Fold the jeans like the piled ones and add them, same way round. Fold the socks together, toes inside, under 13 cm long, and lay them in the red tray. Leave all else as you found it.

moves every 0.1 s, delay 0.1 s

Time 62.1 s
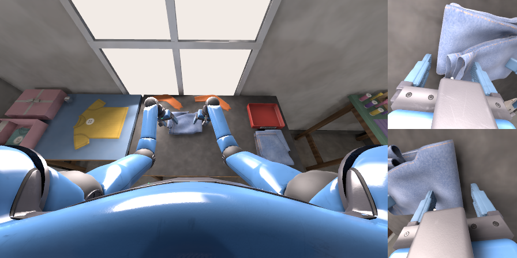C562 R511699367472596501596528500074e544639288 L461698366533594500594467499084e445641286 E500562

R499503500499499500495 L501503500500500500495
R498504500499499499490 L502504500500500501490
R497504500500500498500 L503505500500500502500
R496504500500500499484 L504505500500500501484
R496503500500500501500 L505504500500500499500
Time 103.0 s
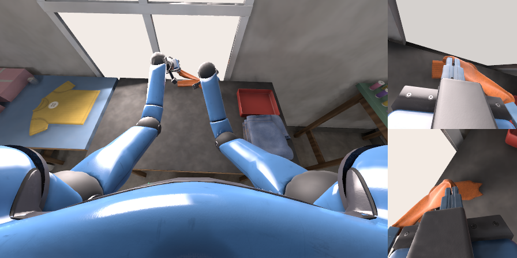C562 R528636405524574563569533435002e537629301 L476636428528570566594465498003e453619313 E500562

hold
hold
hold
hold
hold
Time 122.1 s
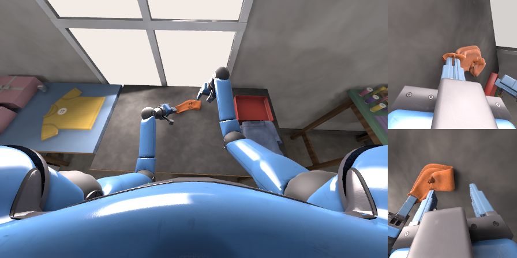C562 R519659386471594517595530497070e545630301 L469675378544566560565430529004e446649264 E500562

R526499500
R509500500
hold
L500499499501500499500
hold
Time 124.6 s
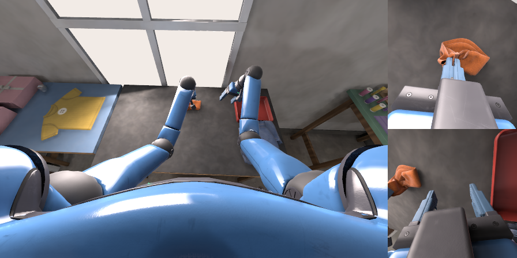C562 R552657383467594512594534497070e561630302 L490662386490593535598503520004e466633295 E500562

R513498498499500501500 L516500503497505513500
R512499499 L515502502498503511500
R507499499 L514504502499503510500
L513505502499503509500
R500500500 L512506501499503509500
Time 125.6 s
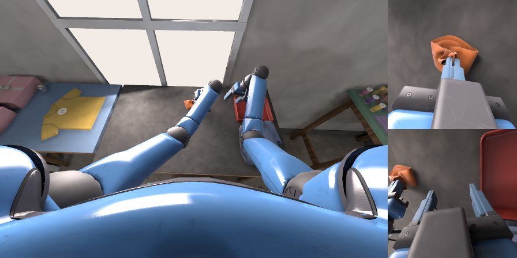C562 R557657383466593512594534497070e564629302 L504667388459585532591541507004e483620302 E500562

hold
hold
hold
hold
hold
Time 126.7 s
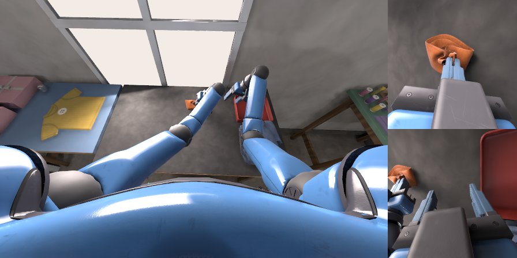C562 R557657383466593512594534497070e564629302 L506670388457584532590544507004e486617303 E500562

L500500500501500495511
L500499500500500496500
L500499500500500496517
L501500500500500496500
L501499499500500495500
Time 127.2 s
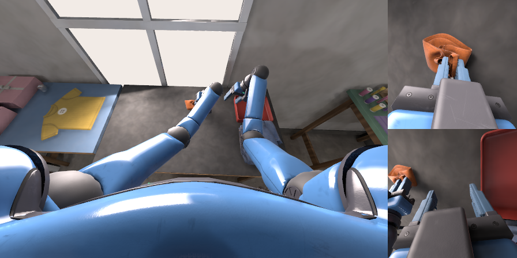C562 R557656383466593512594534497070e564629302 L506670388463587533593537507023e484620302 E500562

L504499500501500493500
L507500500501500491500
L511500500501500491500
L515500500501500491500
L517500499501500490500
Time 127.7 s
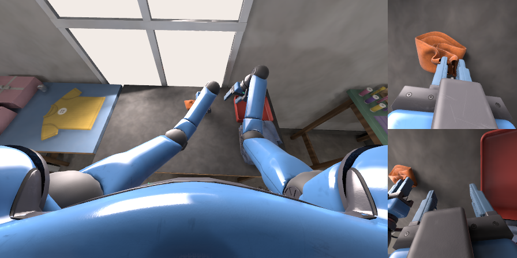C562 R558656383466593512594534497070e564629302 L509671388475591534597524507023e481623300 E500562

L516500499500500490500
L512500500500500490500
L509498500501500491503
L505494499501500493500
L501488500501500495505
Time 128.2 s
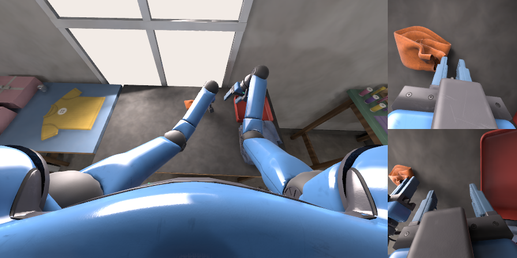C562 R557657383466593512594534497070e564629302 L517670388492593535600506508023e480624299 E500562

L499483500500500496500
L499479500500500496507
L498480499500500496500
L497484499500500497503
L494488499500501497500
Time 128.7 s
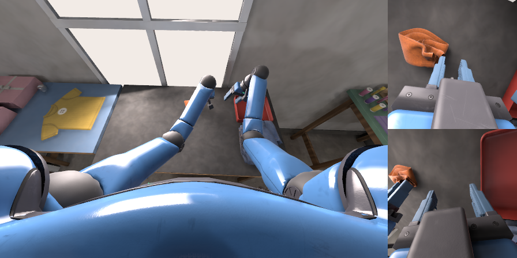C562 R557657383466593512594534497070e564629302 L517661388500593536600497508030e478625299 E500562

L490492499500501498504
L484495498499501499500
L478495497499501499504
L472495497499501499500
L469495497499501499503
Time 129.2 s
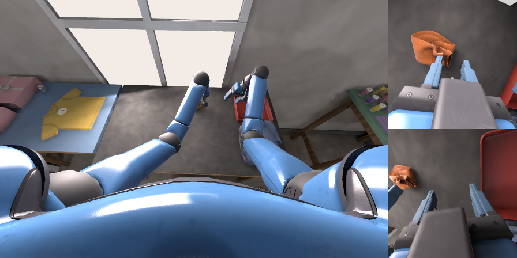C562 R557657383466593512594534497070e564629302 L509657387504594535600493506041e473628299 E500562

L465496497500501499500
L463497496500501499504
L462497496499501499500
L462497496499501498503
L462498496
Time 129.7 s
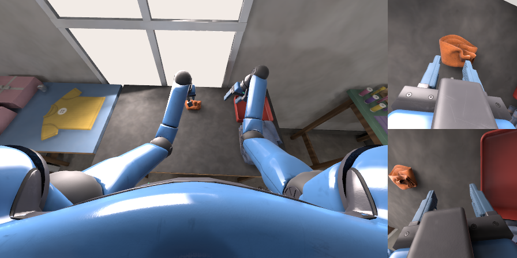C562 R557656383466593512594534497070e564629302 L490655385507594534600491504048e463633296 E500562

L464498496499501499504
L467499496499501499500
L469499497499501499500
L473499497
L475500496499500500503
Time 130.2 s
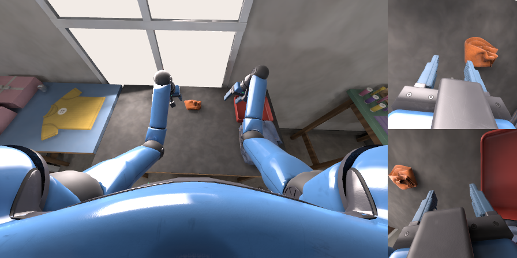C562 R557656383466593512594534497070e564629302 L471654383511594533599488502055e454636294 E500562

L477500496499501499500
L477499497
L478499497
L480500497499501500500
L488500498
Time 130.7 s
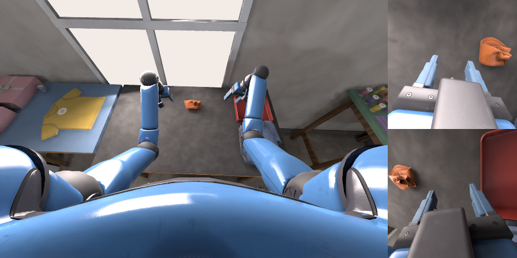C562 R557656383466593512594534497070e564629302 L458654381512594532599487501058e448637293 E500562

hold
hold
R478500501
R456500502
R448501503500501499500
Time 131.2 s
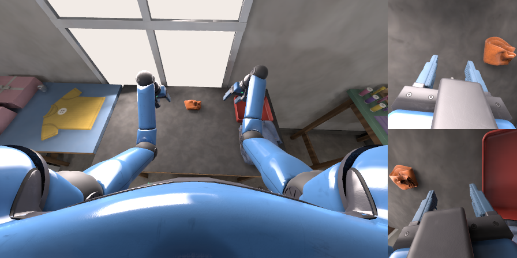C562 R554657383466593512594535497070e562630302 L455654381512594531599487500058e447637293 E500562

R451501503500502499503
R455502502
R459503502499501500500
R462503502
R465503502500501500500
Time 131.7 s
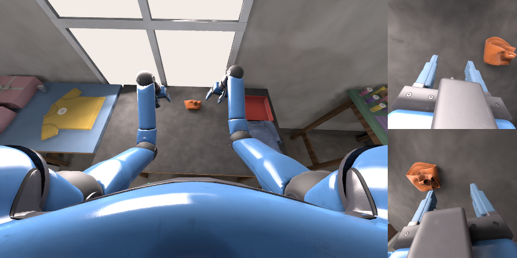C562 R528658385468594512594533494073e551630303 L455654381512594531599487500058e447637293 E500562

R470505501
R474505501500501500500
R478505501500502500500
R483505501
R489505501500501499500
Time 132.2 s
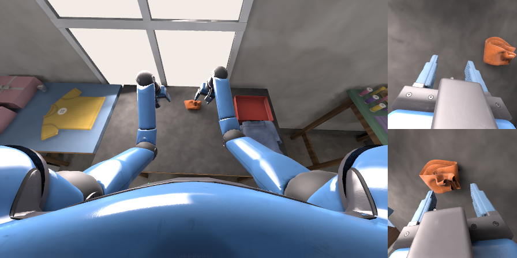C562 R512661385468594512594533492073e544629303 L455654381512594531599487500058e447637293 E500562

R493506500
R497508500500501500500
R499511500
R500514499
R500516499
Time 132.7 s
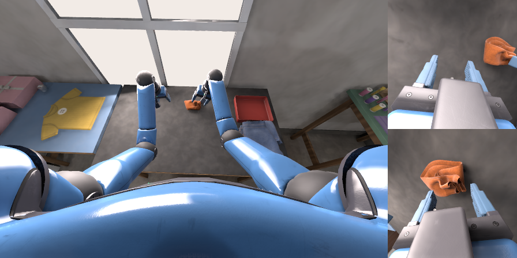C562 R508665386469594512594532490073e542629303 L455654381513594531599487500058e447637293 E500562

R500515500
R500513500
R500511500
R500509500
R500506500
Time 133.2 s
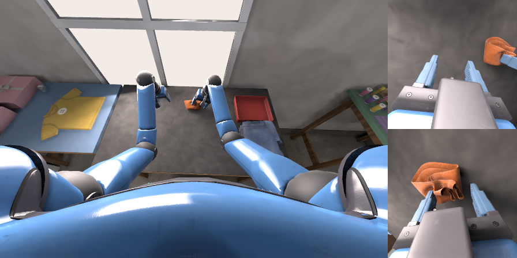C562 R508673386469594512594532490073e542630301 L455654381513594531599487500058e447637293 E500562

R500505499
hold
R500500500
hold
hold
R499501500500500499496
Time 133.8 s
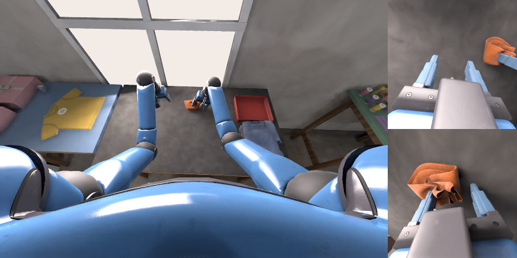C562 R508675386469594512594532490073e542630301 L455654381513594531599487500058e447637293 E500562

R498502500500500497490
R497502500500500497500
R496502501500500498488
R497501501
R497501500500500501494
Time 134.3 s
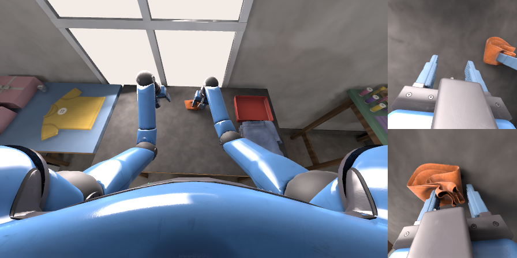C562 R507676386473596512596528490057e541629302 L455654381513594531599487500058e447637293 E500562

R497500500500500502500
R498500500500500503495
R497500500500500504500
R497500500501500504490
R496500500501500504490
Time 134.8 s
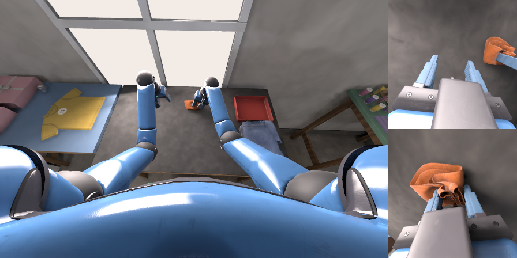C562 R505676386469594512594533490039e541629302 L455654381513594531599487500058e447637293 E500562

R496500500500500504497
R497500500500500505500
R497499500501500506490
R496500500501500506490
R496501501501500507490
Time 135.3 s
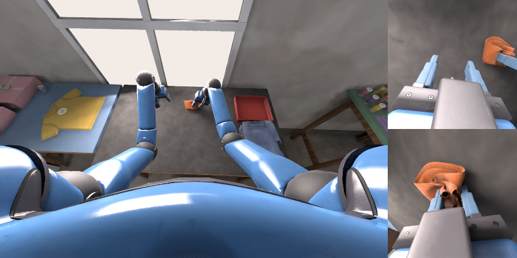C562 R503676386460591513591541491031e543630301 L455654381512594531599487500058e447637293 E500562

R497500501501500509494
R497500500501500510500
R498500500501500507500
hold
R499500500
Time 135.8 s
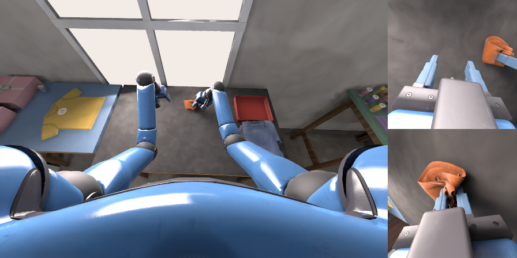C562 R502676386448584515584554491021e545632299 L455654381512594531599487500058e447637293 E500562

hold
hold
hold
R500500500500500500496
hold
hold
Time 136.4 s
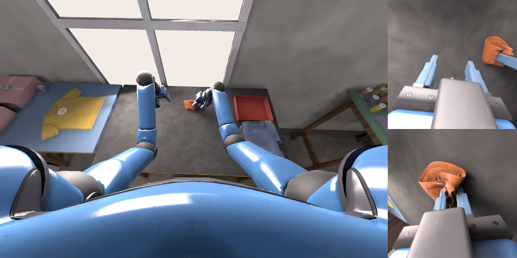C562 R502676386448584515584554491021e545632299 L455654381512594531599487500058e447637293 E500562

R500500500500499500496
R500500500500499500496
R500499500500500500496
hold
R500500500500500500496
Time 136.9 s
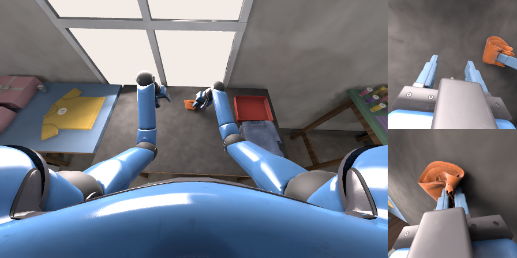C562 R502676386448584514584554492014e545632299 L455654381513594531599487500058e447637293 E500562

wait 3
R500500500500500500497
R500500499500500500505
hold
hold
R500500500 L500499500
R500496500e500494501 L500495500e500495499
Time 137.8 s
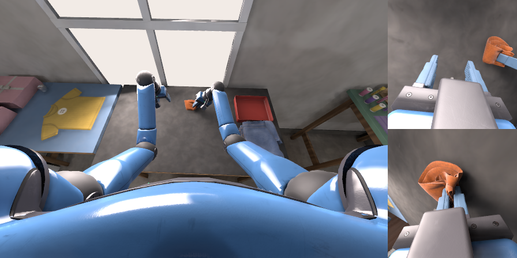C562 R502676386448584514584554492012e545632299 L455654381513594531599487500058e447637293 E500562

R500488500e500486501 L500487500e500487499
R500480500e500480501 L500480500e500481500
R500475500e500479501 L500476499e500479501
R500474500e500479501 L500475499e500479501
R500477500e500480500 L500478500e500479500
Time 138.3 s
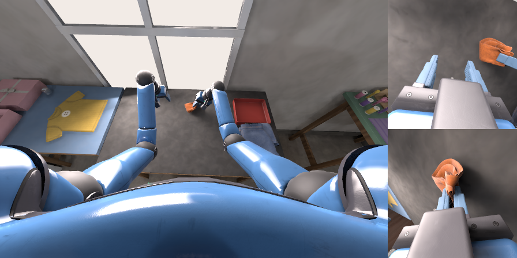C562 R502675386448584514584554492012e545633299 L455653381512594531599487500058e447638293 E500562

R500484500e500480500 L500484500e500481498
R500493500e500486500 L500492500e500488497
hold
hold
hold
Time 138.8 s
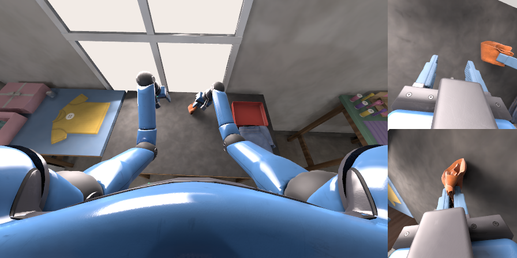C562 R502677386448584514584554492012e545632299 L455654381513594531599487500058e447637293 E500562

hold
R511492498
R522485498
R526483498
R527484498499500500500
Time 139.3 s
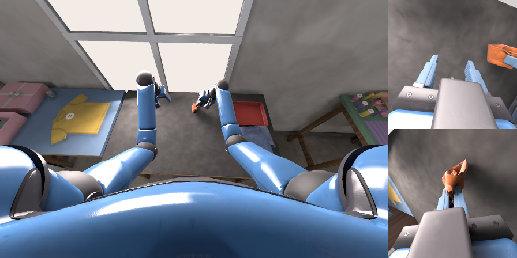C562 R508673386448584515584554492012e547633299 L455654381513594531599487500058e447637293 E500562

R527486498 L500500500
R527487498
R528488497
R528490497
R529493498
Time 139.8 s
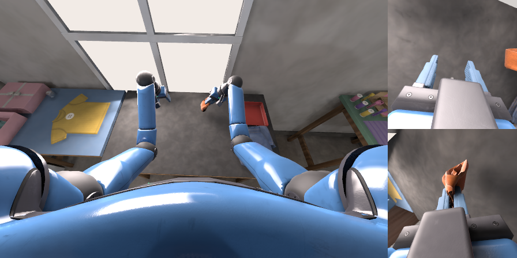C562 R523665385448584514584554492012e554633298 L455654381513594531599487500058e447637293 E500562

R530494498500500499500
R531496498
R532498498
R534498497500501499500
R535498497
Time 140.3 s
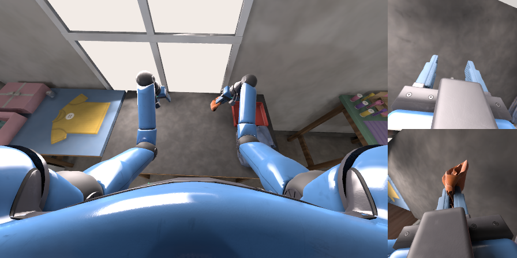C562 R541663384449585514585553492012e560633298 L455654381513594531599487500058e447637293 E500562

R536498497
R536498497501500499500
R536499497
R536499497500501499500
R535499498500501499500
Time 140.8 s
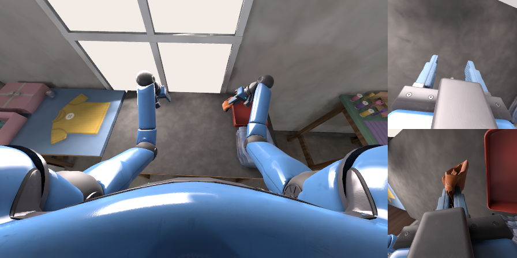C562 R561662382450585515585552491012e568632298 L455654381513594531599487500058e447637293 E500562

R533499498501500499500
R530499497501500499500
R528499497
R526501497500501499500
R525504497
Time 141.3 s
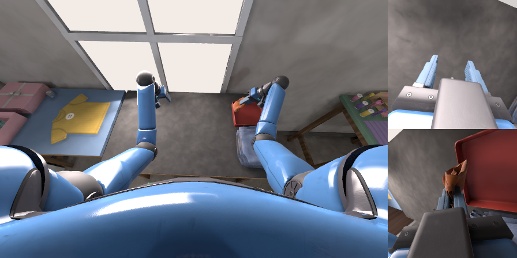C562 R578662381451586517586551491012e576630299 L455654381513594531599487500058e447637293 E500562

R524507497
R522508498
R518510498
R513511498
R508512499
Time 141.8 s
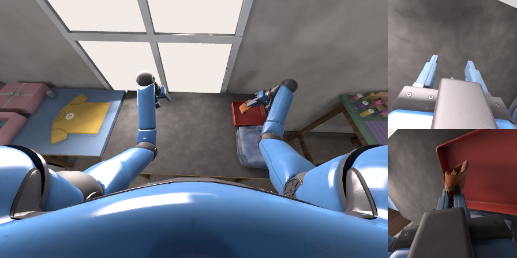C562 R589667379452586517586550491012e581627299 L455654381512594531599487500058e447637293 E500562

R504513499500499499500
R501514499
R501515499499500500500
R501515499
R502514500
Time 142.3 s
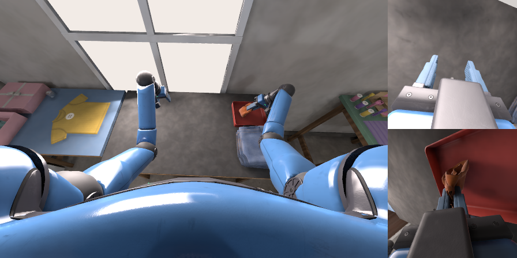C562 R591675379452586515586550491012e583627299 L455654381513594531599487500058e447637293 E500562

R503513500499499500500
R505512500
R506511499
R506511499
R506510499499500500500
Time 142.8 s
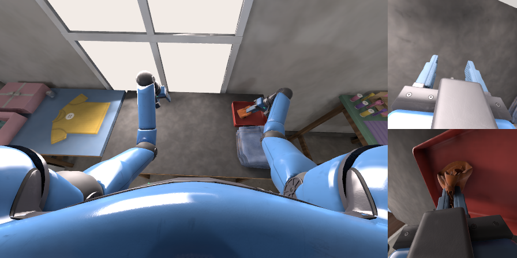C562 R594682379452586514586550491012e584625300 L455654381513594531599487500058e447637293 E500562

R506509500
R505508500
R504507500500500499500
R503506500
R502506499
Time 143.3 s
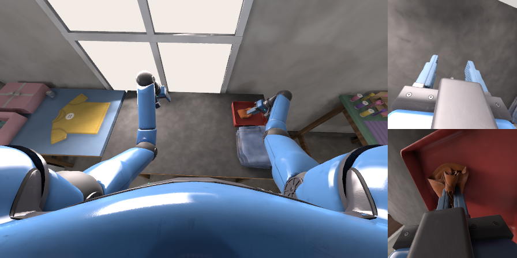C562 R596687379452587513587549491012e586623302 L455654381512594531599487500058e447637293 E500562

R502505500500500499500
R502504500
R501502500
hold
hold
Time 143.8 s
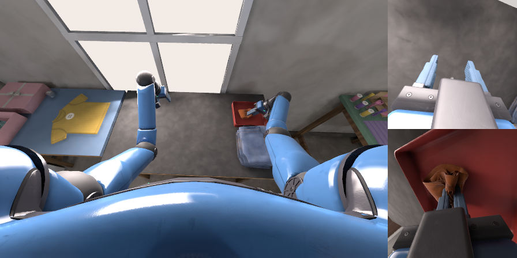C562 R597689379453587513587548491012e587622303 L455654381513594531599487500058e447637293 E500562

R502499499500500495510
R503498498499500491516
R503498498499500492500
R504499499499500493524
R505500500499500492500
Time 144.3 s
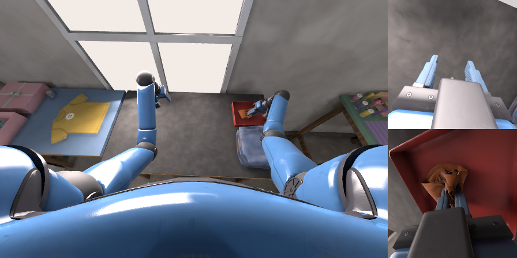C562 R599689378462592512592539490022e584625301 L455654381513594531599487500058e447637293 E500562

R505500500499500491514
R504500499499500492500
R504500499500500494508
R505500499500500495500
R504500500499500495507
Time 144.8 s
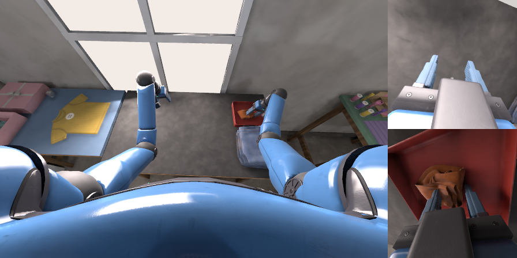C562 R601689378476596511596526490051e581627299 L455654381513594531599487500058e447637293 E500562

R504500500499500495500
R504499500500500496508
R504500499500500497500
R504499499500499498500
R503496499500499498500
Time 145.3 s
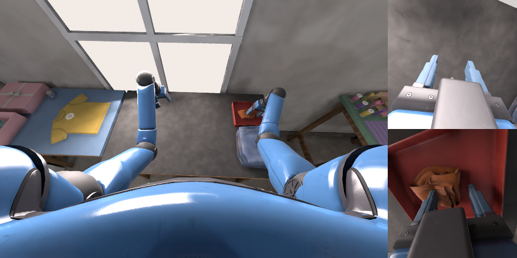C562 R604689378483598510598518490066e580628299 L455654381513594531599487500058e447637293 E500562

R502492500500500498500
R500490500
R500488500499500498503
R501488500
R501488500500500498500
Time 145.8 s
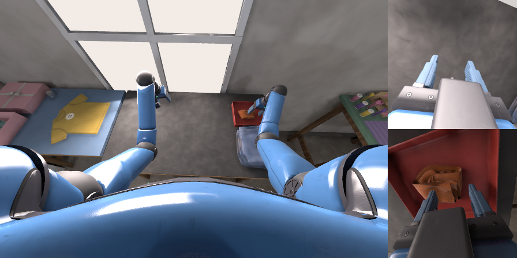C562 R604684378486599510598515490066e579628299 L455654381512594531599487500058e447637293 E500562

R500487499500500498500
R499486500500500498500
R499485500500500497500
R499485500500500497500
R498485500499500497500
